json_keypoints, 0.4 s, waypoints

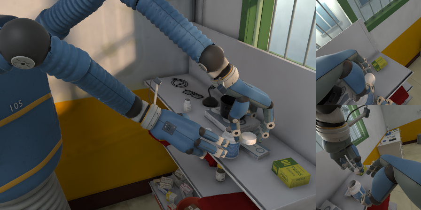R 782 244 117, 47 67 -58, 82 -57 0, 94, tips 27 15 198, 42 135 200, 11 135 199, -19 65 106. L 907 274 145, 1 0 -100, -85 -52 -1, 44, tips 27 -38 198, 42 -108 199, 10 -108 199, -18 -68 90. Camera 968 -630 710, -36 81 -46, 92 40 -2
{"right": {"points": [725.9, 163.6, 186.1, 735.2, 276.6, 116.9, 828.4, 211.4, 116.5], "thumb": [26.6, 15.2, 198.2], "index": [41.6, 134.6, 199.7], "middle": [10.7, 135.1, 199.3], "ring": [-18.7, 64.5, 106.3]}, "left": {"points": [905.2, 274.6, 264.5, 879.5, 257.5, 144.2, 934.2, 290.9, 144.9], "thumb": [27.0, -38.0, 197.6], "index": [41.7, -107.6, 199.4], "middle": [10.2, -108.4, 199.0], "ring": [-18.4, -68.3, 90.2]}}

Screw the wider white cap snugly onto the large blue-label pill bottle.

{"right": {"points": [768.7, 222.3, 136.1, 779.9, 334.5, 67.3, 870.2, 271.3, 67.3], "thumb": [26.6, 18.2, 198.2], "index": [41.6, 131.6, 199.7], "middle": [10.7, 132.1, 199.3], "ring": [-18.8, 64.4, 106.1]}, "left": {"points": [875.2, 301.0, 285.7, 859.6, 281.7, 165.8, 890.6, 320.0, 165.7], "thumb": [29.6, -68.9, 189.6], "index": [39.7, -92.4, 195.6], "middle": [9.9, -93.4, 194.1], "ring": [-18.4, -68.3, 90.1]}}
